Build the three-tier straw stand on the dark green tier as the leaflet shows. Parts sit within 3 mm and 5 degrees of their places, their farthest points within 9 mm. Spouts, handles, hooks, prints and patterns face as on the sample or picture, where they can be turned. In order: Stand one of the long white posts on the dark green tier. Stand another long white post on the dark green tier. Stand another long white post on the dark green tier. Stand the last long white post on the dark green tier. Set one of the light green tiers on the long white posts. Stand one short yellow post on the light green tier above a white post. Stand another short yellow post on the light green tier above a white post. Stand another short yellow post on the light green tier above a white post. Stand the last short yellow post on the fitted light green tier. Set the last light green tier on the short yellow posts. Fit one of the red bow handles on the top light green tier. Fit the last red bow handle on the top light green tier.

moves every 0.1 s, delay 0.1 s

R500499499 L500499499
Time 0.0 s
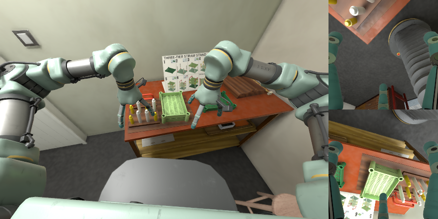C548 R542593330500600500400500506142t500418647i571541647m429541647e607548307 L467596333500600500600500494142t500582647i571459647m429459647e400545316 E503548

R500496499 L500496499
R500489499e499491501 L500489499e501491501
R500480499e499481501 L500480499e501481501
R500470499e499472501 L500470499e501472501
R500464498e499467500 L500464498e501467501
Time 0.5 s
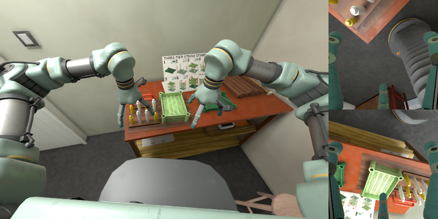C548 R542593330500600500400500506142t500418647i571541647m429541647e607548307 L467595333500600500600500494142t500582647i571459647m429459647e400545316 E503548

R500463498e499465500 L500463498e501466501
R500465498e499467500 L500465499e501467501
R500472499e499472500 L500472499e501472501
R500482499 L500482499
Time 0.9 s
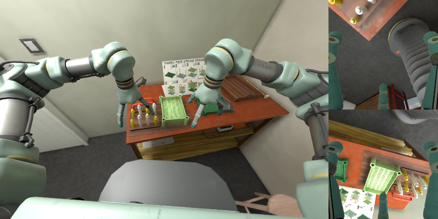C548 R542592330500600500400500506142t500418647i571541647m429541647e607547307 L467595333500600500600500494142t500582647i571459647m429459647e400545316 E503548

Re499491501 Le500490500
hold
hold
hold
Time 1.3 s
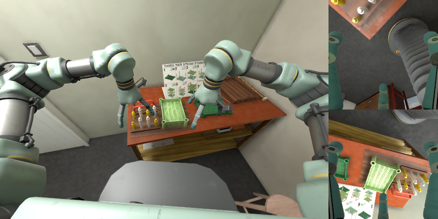C548 R542593330500600500400500506142t500418647i571541647m429541647e607548307 L467596333500600500600500494142t500582647i571459647m429459647e400545316 E503548

hold
B503498496
B509493488
B517487477
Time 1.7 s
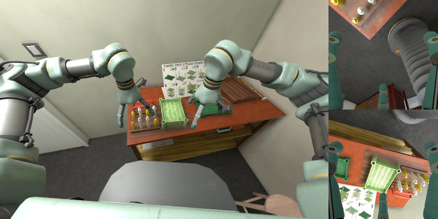C548 R542592330501600500400501506142t500418647i571541647m429541647e607548309 L468595334501600500600499494142t500582647i571459647m429459647e400545316 E503548

B524480467
B530475458
B536470451
B541466444
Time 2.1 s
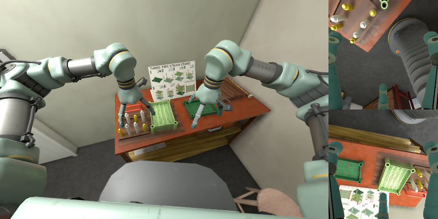C548 R543593330500600500400500506142t500418647i571541647m429541647e604548307 L468596333500600500600500494142t500582647i571459647m429459647e397545312 E503548

B544462439
B547459434
B549458431
B550457429
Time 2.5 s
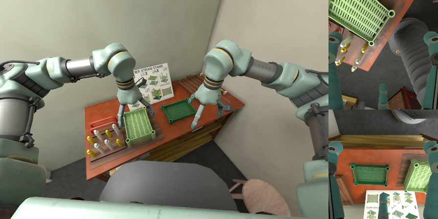C548 R542593330500600500400500506142t500418647i571541647m429541647e608547307 L468596333500600500600500494142t500582647i571459647m429459647e400545316 E503548

B549457430
B549457431
B547460435
B543463439
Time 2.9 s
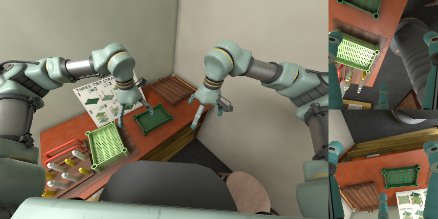C548 R542593329500600500400500506142t500418647i571541647m429541647e603547306 L467596332500600500600500494142t500582647i571459647m429459647e395544310 E503548

B539467445
B534471452
B529476460
B522482469
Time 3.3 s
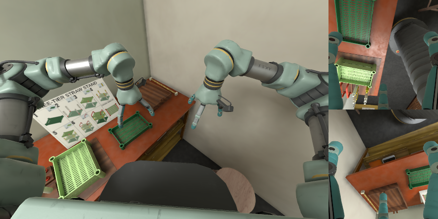C548 R542593329500600500400500506142t500418647i571541647m429541647e606547306 L467595332500600500600500494142t500582647i571459647m429459647e398544315 E503548

B516488479
B508494489
hold
hold
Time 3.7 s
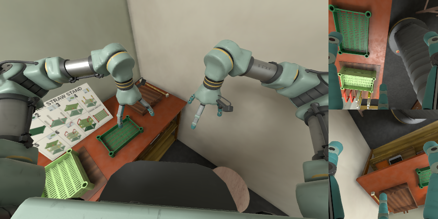C548 R541593329500600500400500506142t500418647i571541647m429541647e606547306 L466595332500600500600500494142t500582647i571459647m429459647e398544315 E503548

hold
hold
hold
hold
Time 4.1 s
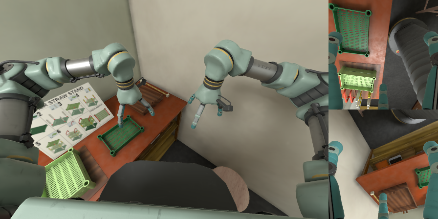C548 R542593330500600500400500506142t500418647i571541647m429541647e607547307 L467595333500600500600500494142t500582647i571459647m429459647e400545316 E503548

hold
hold
hold
hold
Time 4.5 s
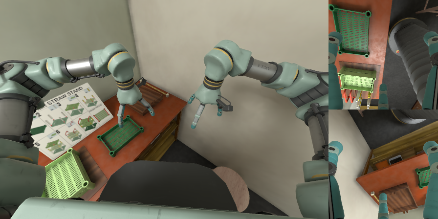C548 R542593330500600500400500506142t500418647i571541647m429541647e607547307 L467595333500600500600500494142t500582647i571459647m429459647e400545316 E503548

hold
hold
hold
E509500
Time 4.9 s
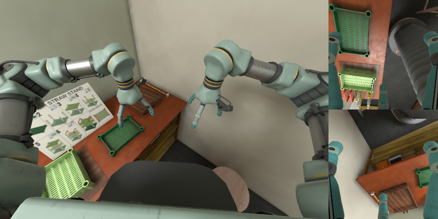C548 R542593330500600500400500506142t500418647i571541647m429541647e607547307 L467595333500600500600500494142t500582647i571459647m429459647e400545316 E503548

E531499
E563498
E597496
E625495
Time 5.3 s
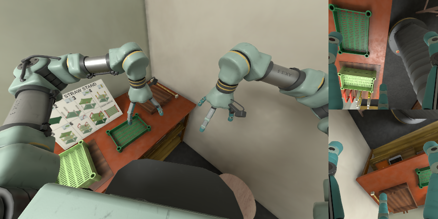C548 R566593316500600500405500532142t500418647i571541647m429541647e623548277 L495596338500600500595500468142t500582647i571459647m429459647e425545340 E519547

E643495
E649495
E641495
E621496
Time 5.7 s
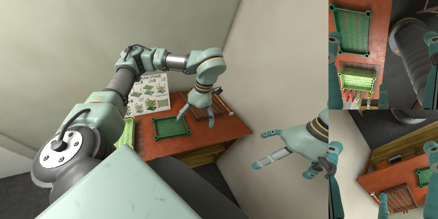C546 R600593270500600500435500576142t500418647i571541647m429541647e629548208 L550596326500600500565500424142t500582647i571459647m429459647e491545363 E549546

E590497
E554498
hold
hold
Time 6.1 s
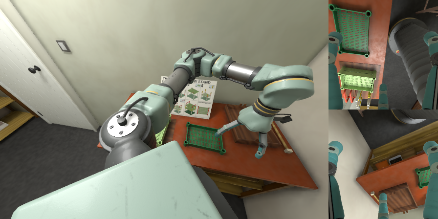C546 R607593238500600500461500592142t500418647i571541647m429541647e616548170 L577596306500600500539500408142t500582647i571459647m429459647e532545359 E567546

hold
hold
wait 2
L499493499500492500500t500495500i495503500m505503500
L498487501500485500500t500488500i489506500m511506500
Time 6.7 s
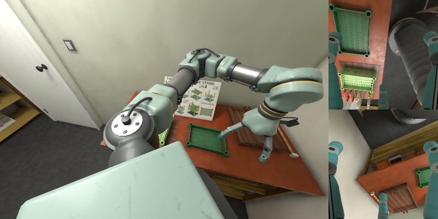C546 R607593237500600500462500592142t500418647i571541647m429541647e615548169 L577596305500600500541500409140t500579647i568461647m432461647e533545359 E567546

L493484509500478500500t500488500i490506500m510506500
L487486519500475500500t500491500i491505500m509505500
L479492532500474500500t500494500i490506500m510506500
L473498541500474500500t500495500i490506500m510506500
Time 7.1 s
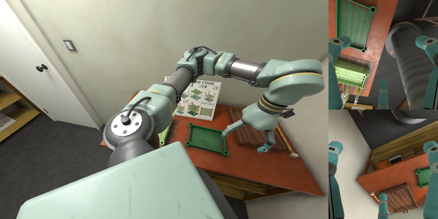C546 R607594237500600500462500592142t500418647i571541647m429541647e615548169 L575592310500600500560500420115t500567647i556467647m444467647e528544362 E567546

L467504547500474500500t500495500i491505500m509505500
L464508549500474500500t500493500i490506500m510506500
L462510549500474500500t500492500i490506500m510506500
L461512548501474500500t500492500i490506500m510506500
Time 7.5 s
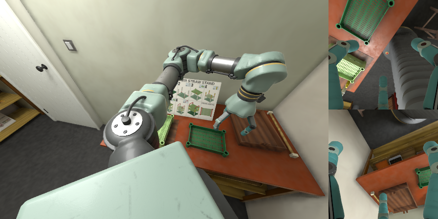C546 R607593237500600500462500592142t500418647i571541647m429541647e615548168 L565594325500600499580499439091t500559647i544475647m456475647e512547369 E567546

L460513546501474500500t500492500i490506500m510506500
L458514544501474500500t500491500i490506500m511506500
L456514543500474500500t500491500i489506500m511506500
L455514541500474500500t500489500i489506500m511506500
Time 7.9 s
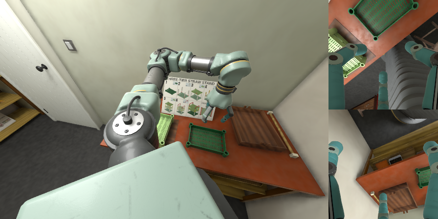C546 R608593237500600500462500592142t500418647i571541647m429541647e615548168 L551599340500600500594499467062t500546647i531482647m470482647e492550373 E567546

L453514539500474500500t500488500i495503500m505503500
L452514537500474501500t500488500i495503500m504503500
L450514535501474501500t500487500
L449514533501474501500t500492498i488507496m512507496
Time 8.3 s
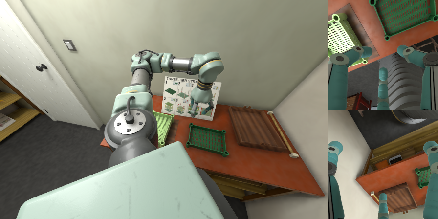C546 R608593237500600500462500592142t500418647i571541647m429541647e616548168 L539603351500600499600500490044t500533647i525486647m475486647e472552373 E567546

L448514531501474500500t500497500i499500500m501500500
L447514529500474500500t500498500i502499500m499499500
L445514527500474500500
L444514525500474500500t500499500
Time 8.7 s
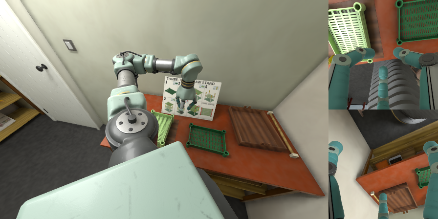C546 R608593237500600500462500592142t500418647i571541647m429541647e616548168 L521609362500600500598500521039t500528647i524486646m477486646e453552368 E567546

L443514523501474500500
L442514520501474500500
L441514518501474500500e449494470
L440514516500474500500e451497468
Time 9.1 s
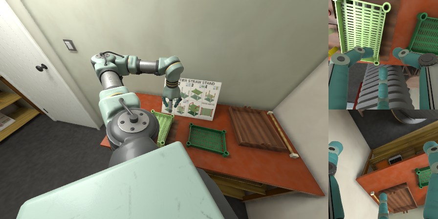C546 R608593237500600500462500592142t500418647i571541647m429541647e616548168 L506613368500600500590500544040t500528647i524486646m476486646e436549360 E567546

L440514513500474500500e455500467
L439514511500474500500
L439514508500474500500
L439514507500474500500
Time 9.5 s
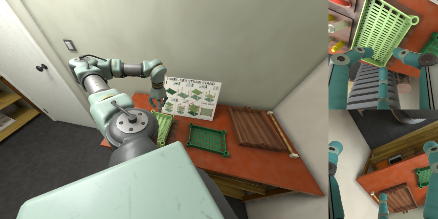C546 R608594237500600500462500592142t500418647i571541647m429541647e616549168 L488618372500600500574500567040t500528647i524486646m476486646e422549349 E567546

L439514504500474500500
L439515503500474501500e467504462
L440517501500474501500e471507463
L442518499500475501500e473511464
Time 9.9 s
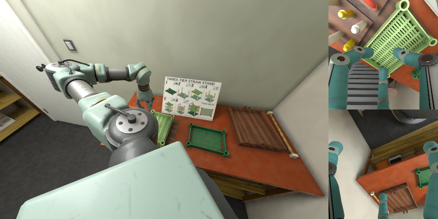C546 R608594237500600500462500592142t500418647i571541647m429541647e616548168 L470623374500600500553500585040t500528647i524486646m476486646e411550337 E567546

L449520498500474500500e478512467
L458520497501475500500
L471522497501481500500
L484519498
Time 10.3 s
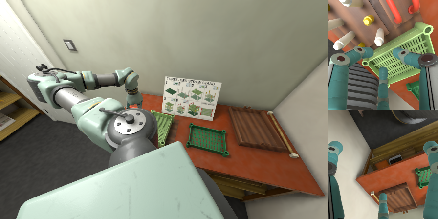C546 R608593237500600500462500592142t500418647i571541647m429541647e616548169 L455630374500600500528500596040t500528647i524486646m476486646e405553328 E567546

L493513499
hold
L499502498
hold
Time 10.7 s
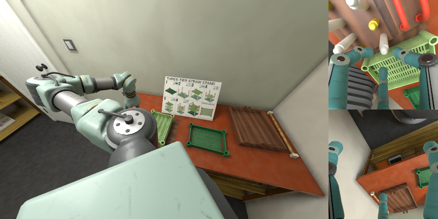C546 R608593237500600500462500592142t500418647i571541647m429541647e616548168 L454633374500600500526500597040t500528647i524486646m476486646e404554327 E567546

L499499498500500500500
hold
L500500499
L501506500
L501514500
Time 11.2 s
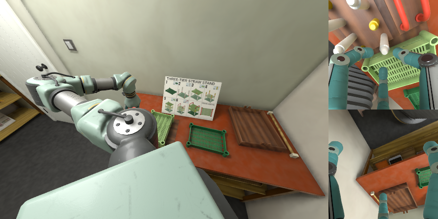C546 R608593237500600500462500592142t500418647i571541647m429541647e616548169 L454633374500600500526500597040t500528647i524486646m476486646e405555327 E567546

L501525500e504516505
L500533499e505519506
L500534499e505521505
L500530499
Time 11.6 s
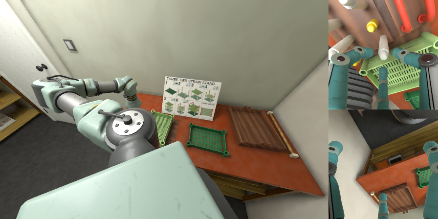C546 R608594237500600500462500592142t500418647i571541647m429541647e616548169 L455643374500600500526500597040t500528647i524486646m476486646e406560329 E567546

L500519499
hold
hold
hold
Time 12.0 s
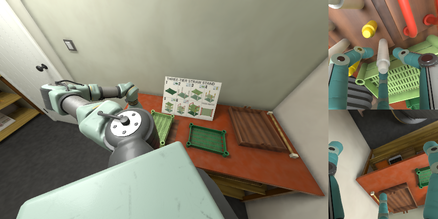C546 R608594237500600500462500592142t500418647i571541647m429541647e616549168 L455648374500600500526500597040t500528647i524486646m476486646e406563329 E567546

L499499499
hold
L499499499
hold
L499498498
hold
L499497498
hold
